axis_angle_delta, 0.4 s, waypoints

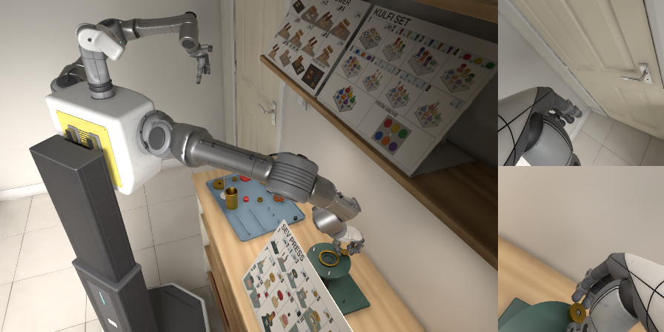R 318 -749 119, 0 0 -100, 69 -72 0, 27, tips 15 29 134, 26 73 136, 7 72 135, -11 43 71. L 661 82 488, 0 0 -100, -94 -35 0, 104, tips 9 10 133, 25 -112 135, 6 -113 135, -11 -113 131. Base. Camera -555 -843 1083, 70 39 -59, 49 -87 1

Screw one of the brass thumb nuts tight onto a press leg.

right position: 0.1 0.1 -0.1; rotation: 0.04 0.02 1.00 9.0; gripper: 2.8; thumb: 0.0 -0.1 0.0; index: 0.0 0.0 0.0; middle: 0.0 0.0 0.0; ring: 0.0 0.1 -0.1
left position: 0.0 0.0 0.0
base: 0.0 0.0 0.0
